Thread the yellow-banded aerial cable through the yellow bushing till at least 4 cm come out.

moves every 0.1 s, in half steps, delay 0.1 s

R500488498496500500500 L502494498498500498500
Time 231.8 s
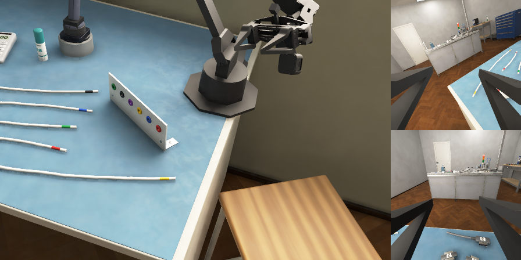C542 R290595454481509402402502519066 L537595419432511427437543565066

L496500494502502496500
L487510489506506492500
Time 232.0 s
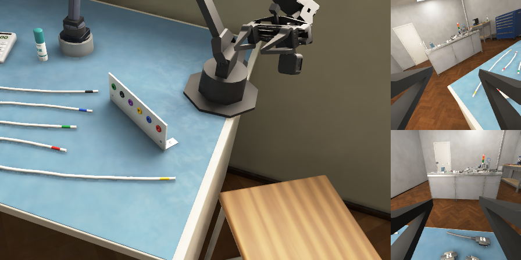C542 R290595454481509402402502519066 L537595419433511427437543565066

L471522477513510485500
L456532466521514479500
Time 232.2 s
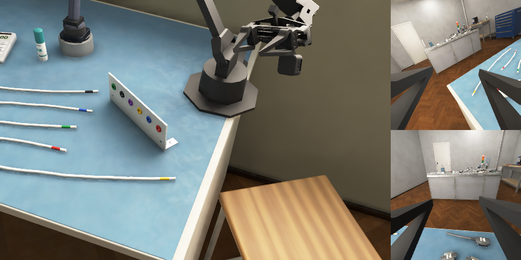C542 R290594454481509402402503520066 L536596418432514428439543566066

L448540456525518473500
L444544455527520471500
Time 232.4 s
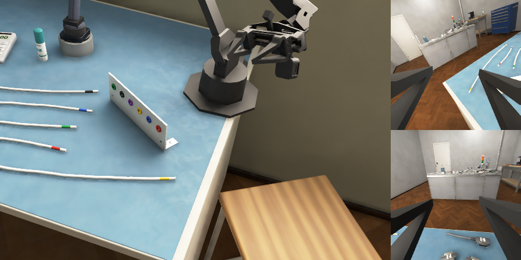C542 R290594454481508402402503520066 L532600415430522432443540572066

L442546455525520469500
L442546455527518469500
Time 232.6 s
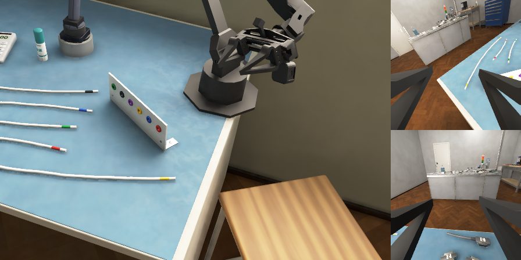C542 R290594454481508402402503520066 L527604412428532439451538578066

L440548453525518469500
L440548451525518469486
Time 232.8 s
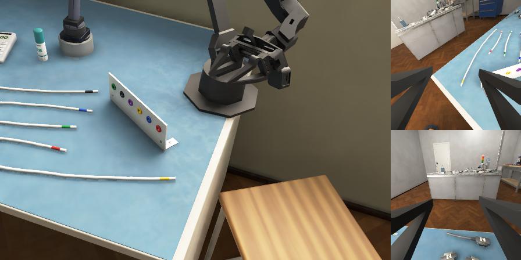C542 R290594454481508402402503520066 L522609409428543445458535584066

L436552451525518469500
L432554451524516467500
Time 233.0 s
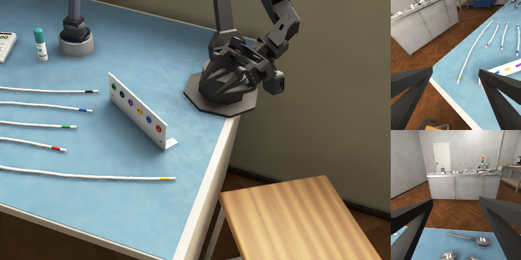C542 R290594454481508402402503520066 L517613405429553453465531588062

L426558451522516467500
L420560450520518467500
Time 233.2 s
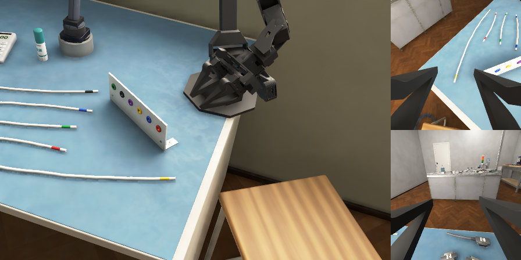C542 R290594454481508402402503520066 L512619402432562461471526592052

L416564450520518467500
L410568450519518467500
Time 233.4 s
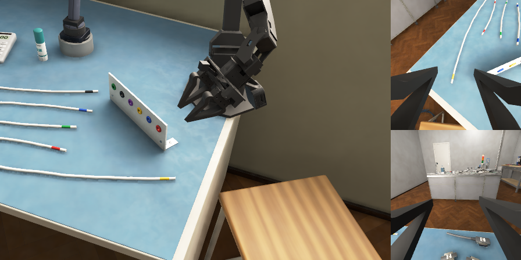C542 R290594454481508402402503520066 L506624399436571469477521595052

L408570450518516465500
L404572450517516467500
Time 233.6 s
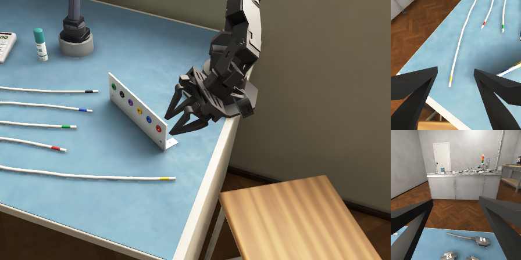C542 R290594454481508402402503520066 L499631396442578477483516597052

L408570454515516469500
L414568460511514471500
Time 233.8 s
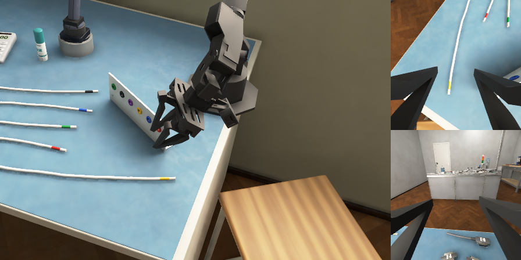C542 R290594454481508402402503520066 L492637393448584485488511599052

L426556467507510476500
L441542473503508482500
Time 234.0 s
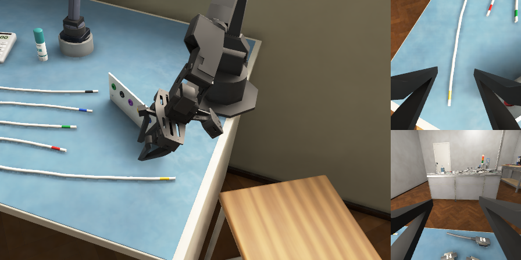C542 R290594454481509402402503520066 L485644390455589491493507599052

L457524478501506488500
hold
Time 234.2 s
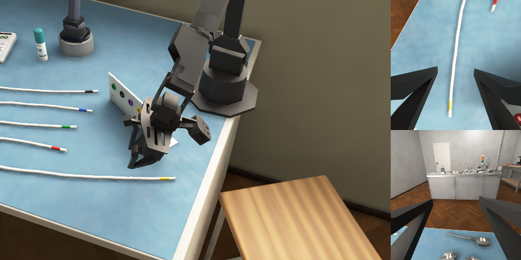C542 R290594454481509402402503520066 L481648389460591493495505600052

hold
hold
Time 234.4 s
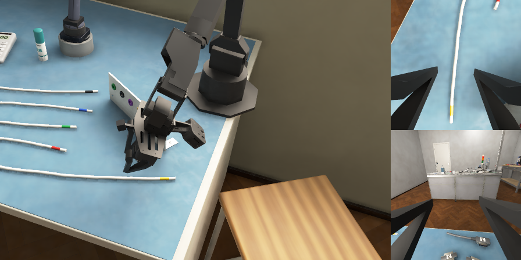C542 R290594454481509402402503520066 L480650389461592494496504600052

L494490490496500502471
L500506492496502502500
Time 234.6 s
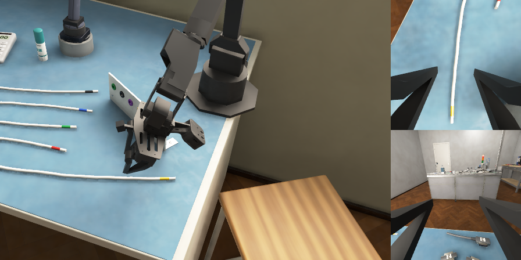C542 R290594454481509402402503520066 L479650388462592495496504600052

L508522494
L514536495494504502500
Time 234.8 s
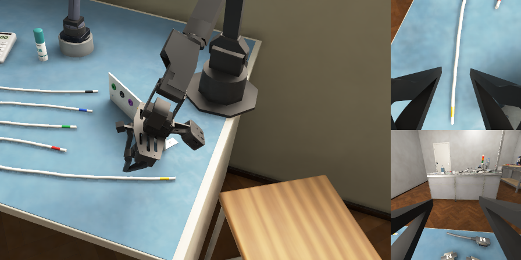C542 R290594454481509402402503520066 L479651388461592494497505600036

L518540497494504502500
L514536495
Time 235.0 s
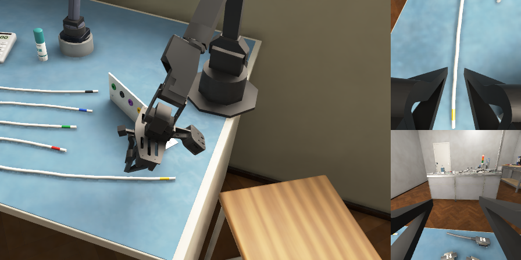C542 R290594454481509402402503520066 L480654388461592494499506600023

L510528496496502502500
L506516496
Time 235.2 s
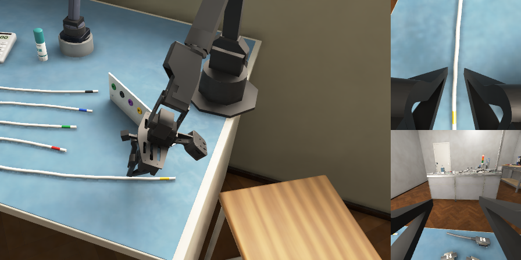C542 R290595454481509402402503520066 L481657388461592494500507600023

hold
hold
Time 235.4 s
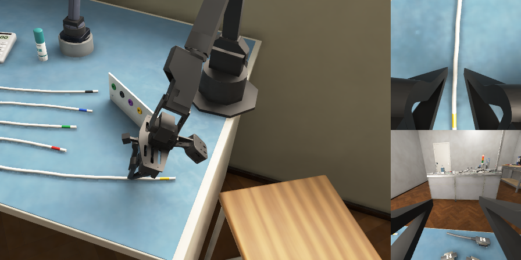C542 R290595454481509402402503520066 L482659388461592494501507600023

hold
L498498494
L496500492496500502500
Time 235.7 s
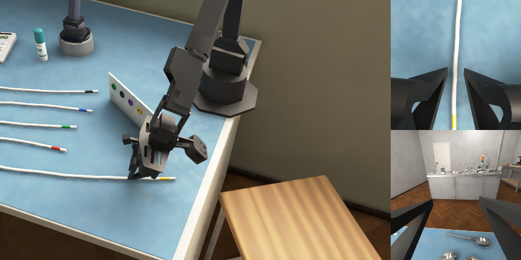C542 R290595454481509402402503520066 L482659388461592494501507600023

L496502492
L496500492
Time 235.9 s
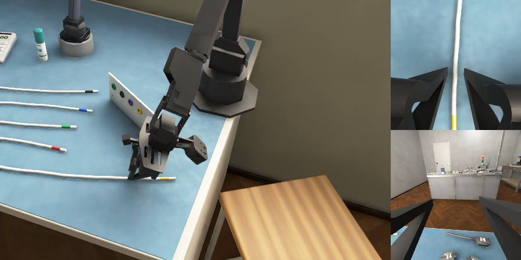C542 R290595454481509402402503520066 L482660388461592494500507600023

L496500496498500502500
hold
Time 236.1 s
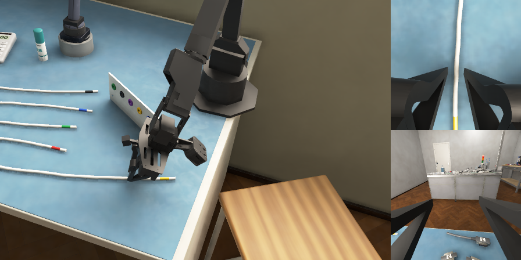C542 R290595454481509402402503520066 L482660388460592493501508600023

L498496496
L498494496498500502477
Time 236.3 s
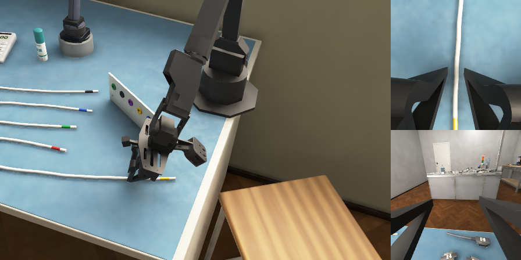C542 R290595454481509402402503520066 L481661388460591493500508600023

hold
hold
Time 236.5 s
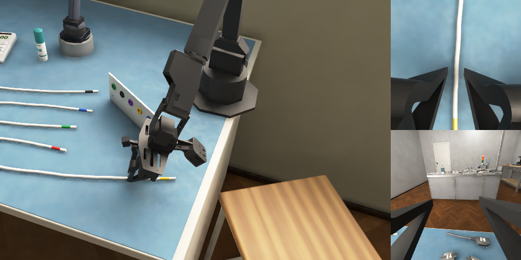C542 R290595454481509402402503520066 L481661388460591493501508600022

hold
hold
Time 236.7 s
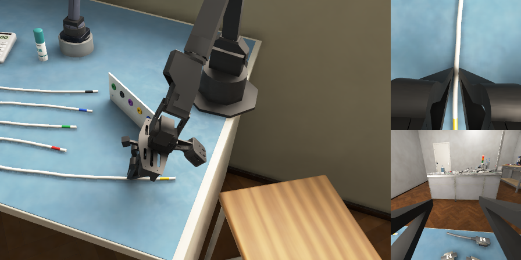C542 R290595454481509402402503520066 L481661388460591493501508600005

hold
hold
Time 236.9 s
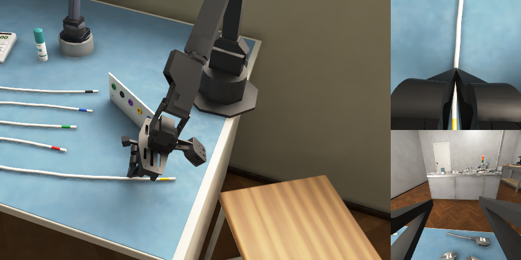C542 R290595454481509402402503520066 L481660388460591493500508600000

hold
L500496496498500500519
hold
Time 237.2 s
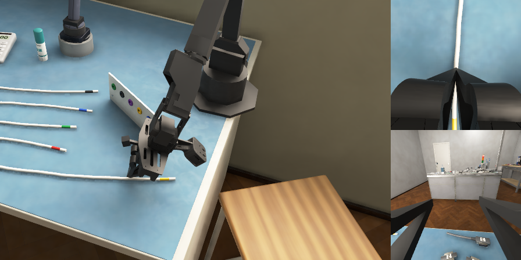C542 R290595454481509402402503520066 L481660388460591493500508600000

hold
hold
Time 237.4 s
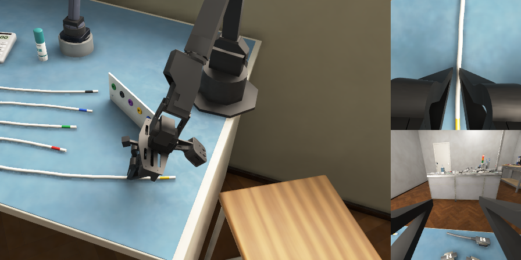C542 R290595454481509402402503520066 L481660387460591492500508600013

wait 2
L498498502
L496502502
L494504502500502502500
L494506502
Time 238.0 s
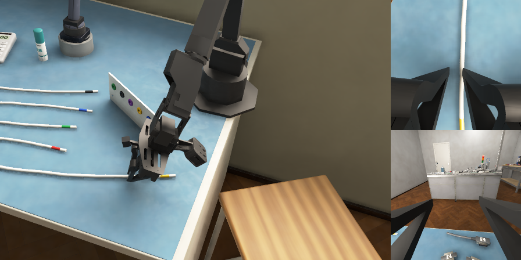C542 R290595454481509402402503520066 L481660387460591492500508600019

L494508502
hold
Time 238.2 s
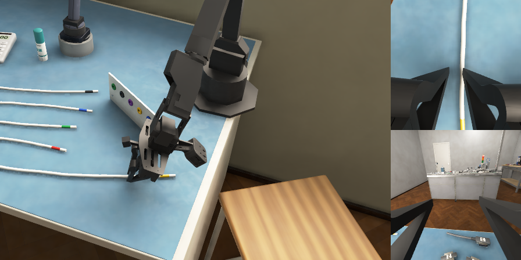C542 R290595454481509402402503520066 L481660387459591492500509600019

hold
L490482498498502500500
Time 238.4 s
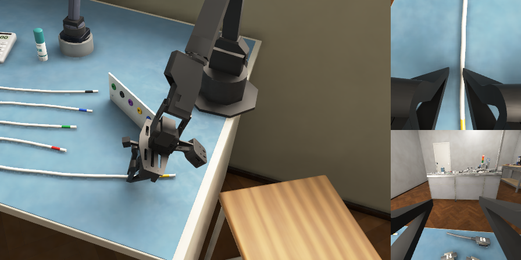C542 R290595454481509402402503520066 L481660387459591492500509600019

L486462495496500500506
L486460503
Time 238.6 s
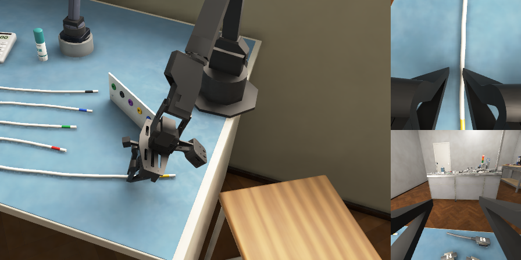C542 R290595454481509402402503520066 L481660387459591492499508600019

L488466509
L492484508494502502500
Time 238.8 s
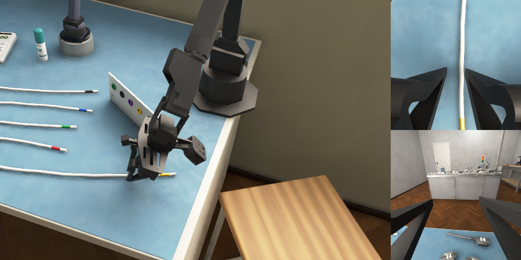C542 R290595454481509402402503520066 L481659388460591493499507600025

L498504510498502500500
L498512506
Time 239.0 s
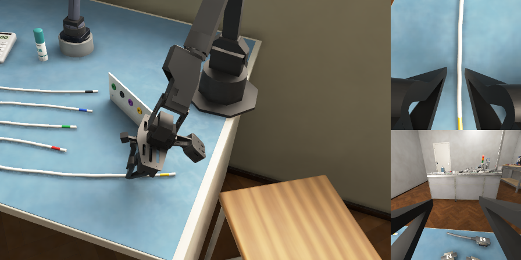C542 R290595454481509402402503520066 L481659389460591493500508600025

L496516504
L496514502
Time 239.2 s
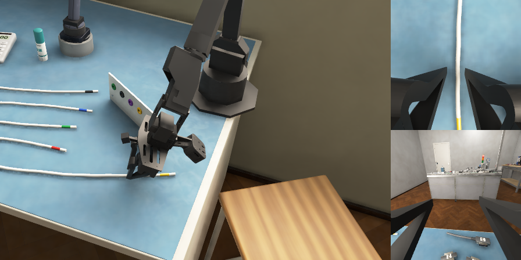C542 R290595454481509402402503520066 L481660389460591493500508600025

hold
hold
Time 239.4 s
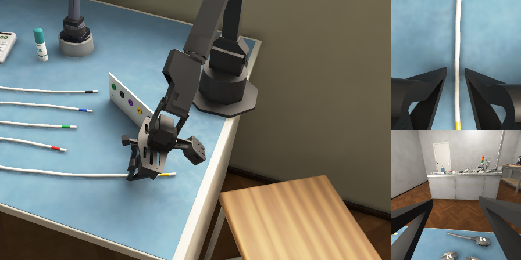C542 R290595454481509402402503520066 L481662390460591493500508600025

hold
L496496498498502500474
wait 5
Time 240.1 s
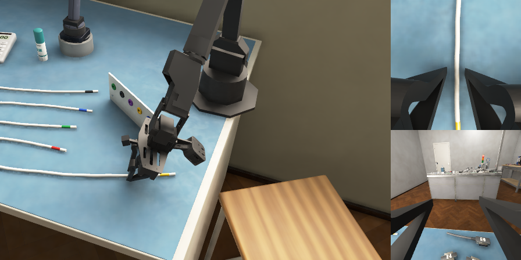C542 R290595454481509402402503520066 L481662390460591493500508600026

hold
hold
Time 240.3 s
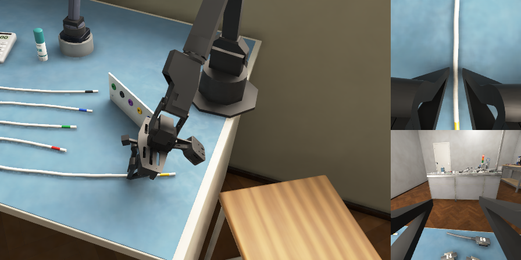C542 R290595454481509402402503520066 L481662390460592494501507600014

hold
hold
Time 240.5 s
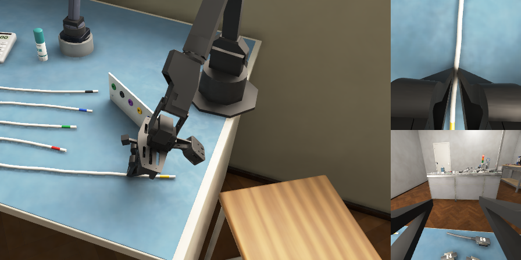C542 R290595454481509402402503520066 L481662390460592494501507600006

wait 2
L488464491496498504500
L478434491494496506500
L466408492498486508500
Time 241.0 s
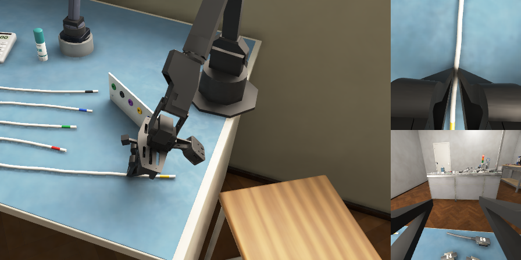C542 R290595454481509402402503520066 L481662390460592494501507600006

L452392492498476510500
L442398499502468510500
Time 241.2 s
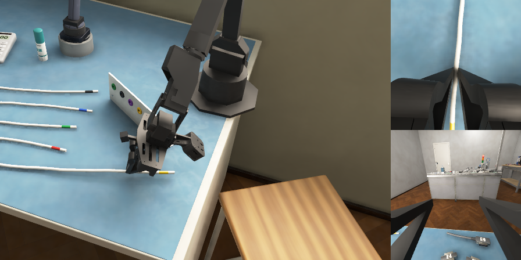C542 R290595454481509402402503520066 L480658391460591494497505600006

L434406507505466512500
L429414515505464512500
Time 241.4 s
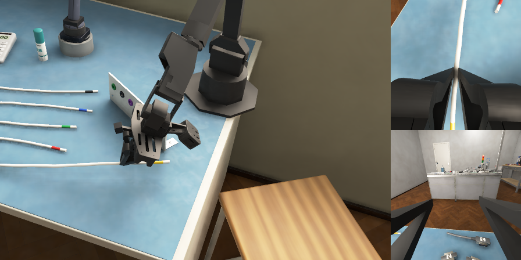C542 R290595454481509402402503520066 L476652391459591493488502599006

L429422523505464514500
L432434537505464512500
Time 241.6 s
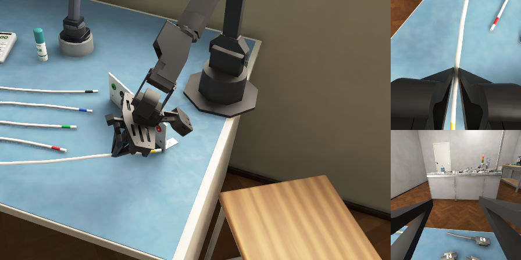C542 R290595454481509402402503520066 L471647392458590492477498597006

L438446547507464512500
L444456553507464512500
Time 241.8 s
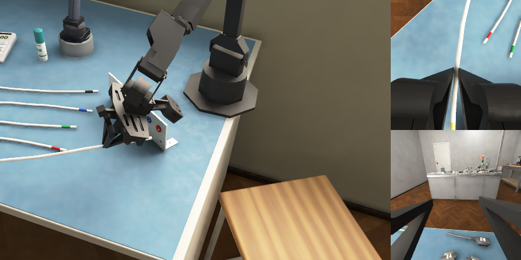C542 R290595454481509402402503520066 L467643395457590490466494594006

L454466554509464512500
L464472548506468510500
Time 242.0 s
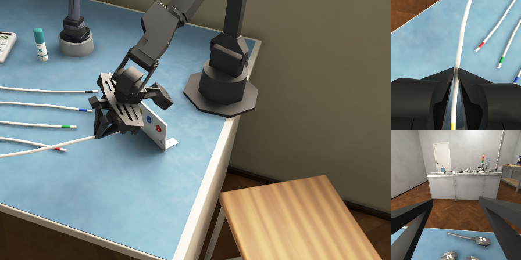C542 R290595454481509402402503520066 L462641399456589488457490590006

L472478541504472510500
L480482537502480508500
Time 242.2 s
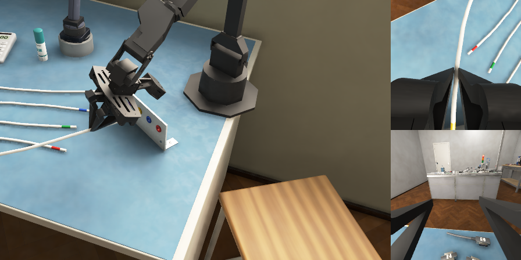C542 R290595454481509402402503520066 L459640404456589487448486584006

L485484533500484508500
hold
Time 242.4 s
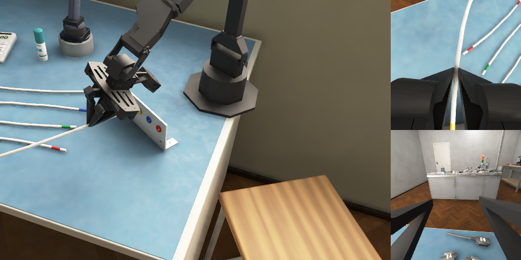C542 R290595454481509402402503520066 L458640407456589486442484580006

hold
hold
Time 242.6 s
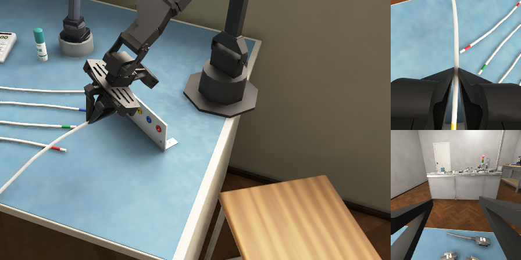C542 R290595454481509402402503520066 L457641409455588486440482578006

L496480500
hold
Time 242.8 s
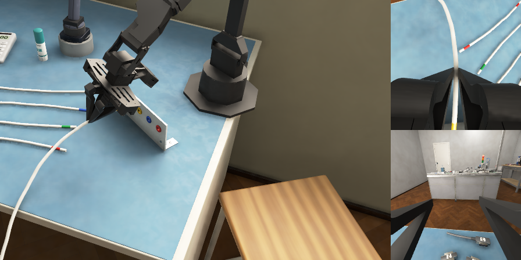C542 R290595454481509402402503520066 L457641410455588485439482577006

L494480500
hold
